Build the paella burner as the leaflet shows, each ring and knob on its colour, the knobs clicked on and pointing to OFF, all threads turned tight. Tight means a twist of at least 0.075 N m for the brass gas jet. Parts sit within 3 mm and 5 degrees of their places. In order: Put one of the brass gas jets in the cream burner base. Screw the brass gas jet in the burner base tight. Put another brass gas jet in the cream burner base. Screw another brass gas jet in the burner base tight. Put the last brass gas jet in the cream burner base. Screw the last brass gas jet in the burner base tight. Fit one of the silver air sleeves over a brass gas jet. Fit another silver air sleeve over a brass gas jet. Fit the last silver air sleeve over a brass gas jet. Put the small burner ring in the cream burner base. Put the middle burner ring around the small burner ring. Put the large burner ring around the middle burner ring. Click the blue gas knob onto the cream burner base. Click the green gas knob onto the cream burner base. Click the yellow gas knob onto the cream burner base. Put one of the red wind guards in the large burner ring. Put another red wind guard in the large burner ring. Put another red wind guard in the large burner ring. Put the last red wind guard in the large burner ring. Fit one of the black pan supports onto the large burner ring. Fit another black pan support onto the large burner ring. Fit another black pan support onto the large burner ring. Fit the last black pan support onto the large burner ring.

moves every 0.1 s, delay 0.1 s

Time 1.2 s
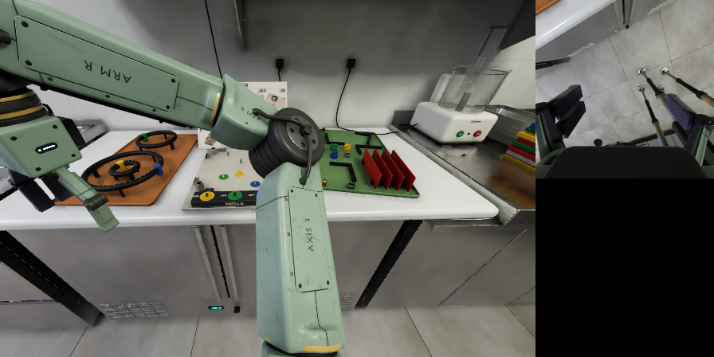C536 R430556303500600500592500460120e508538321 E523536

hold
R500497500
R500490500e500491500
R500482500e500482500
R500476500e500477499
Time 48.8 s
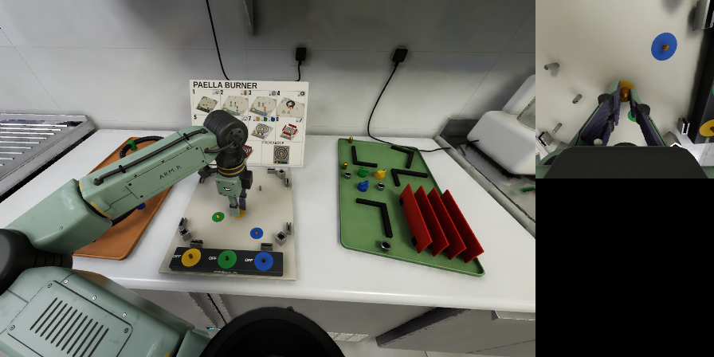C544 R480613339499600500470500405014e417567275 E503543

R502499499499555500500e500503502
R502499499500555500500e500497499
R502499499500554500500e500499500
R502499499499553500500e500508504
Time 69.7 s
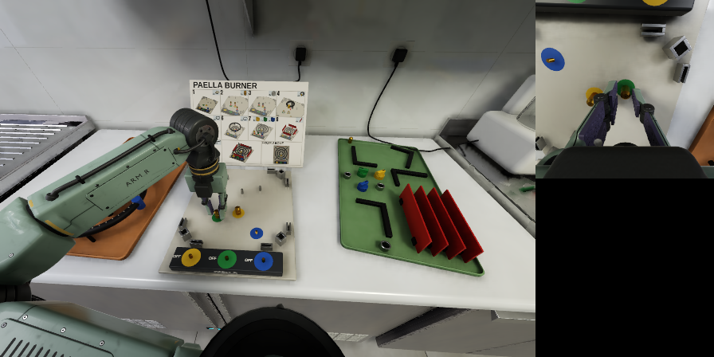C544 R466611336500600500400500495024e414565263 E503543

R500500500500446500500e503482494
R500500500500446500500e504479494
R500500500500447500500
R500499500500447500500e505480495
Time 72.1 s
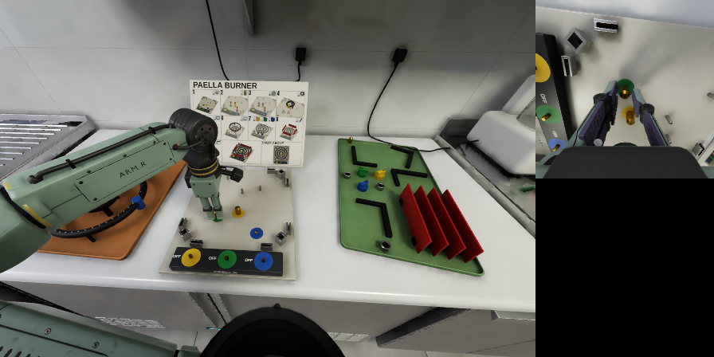C544 R466611336500600500487500599024e417551259 E503543

R500500500500469500500
R500500500500489500500
R500500500500498500500
R500500500500500500476
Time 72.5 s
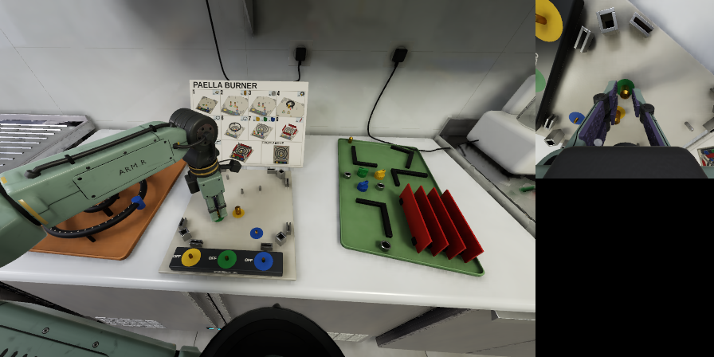C544 R466611336500600500451500587024e418548259 E503543

hold
hold
hold
hold
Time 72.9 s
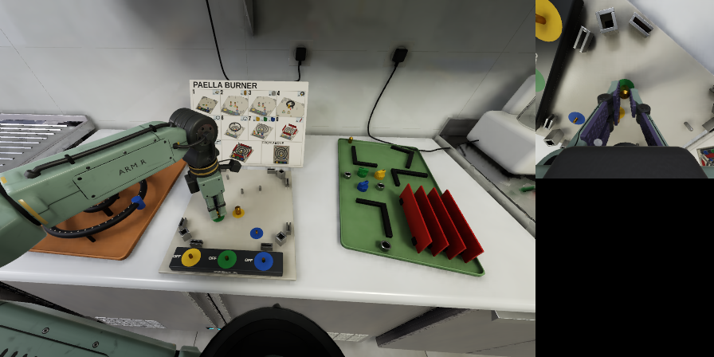C544 R466611336500600500451500587015e418548259 E503543

hold
hold
hold
hold
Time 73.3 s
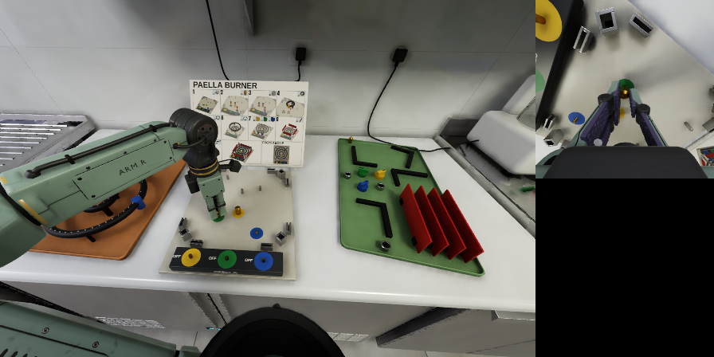C544 R466611336500600500451500587014e418548259 E503543

hold
R500500499500522500500e498507502
R500500499500544500500
R500500499500553500500e494520504
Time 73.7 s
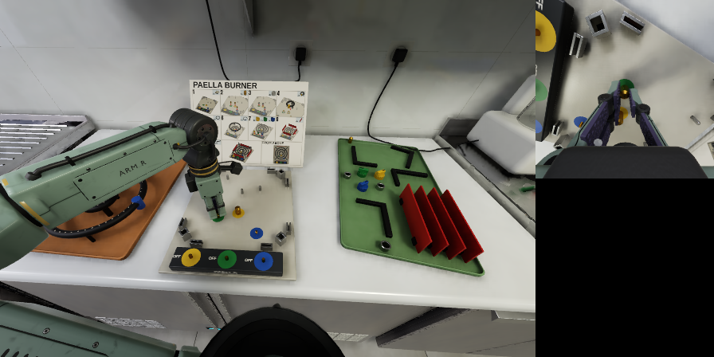C544 R466611336500600500471500596014e418549259 E503543

R500500500500553500500
R500500500500553500500e495520505
R500500500500554500500
R500500500500554500500e497517505
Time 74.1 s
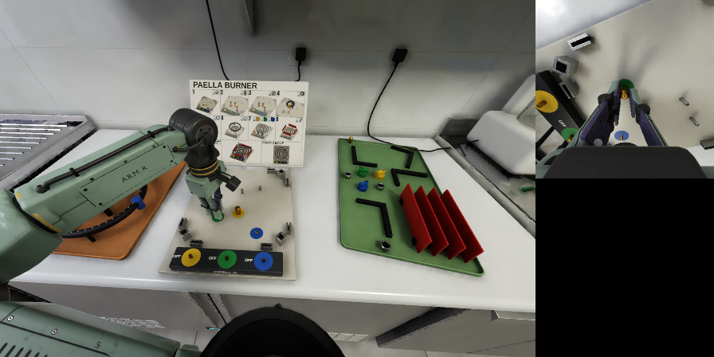C544 R466611335500600500548500588014e415558261 E503543

R500500500500554500500
R500500500500553500500e498515505
R500500501500554500500e500500501
R500500501500554500500e500497499
